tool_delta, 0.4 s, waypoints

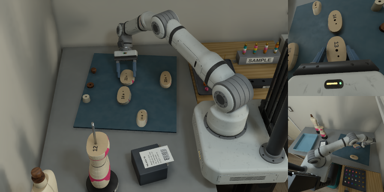R -89 1123 1303, 4 70 -71, -99 12 6, 67. Base. Camera 1153, 0 70 72, 100 0 0

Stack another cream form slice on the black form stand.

R539494477501499499496
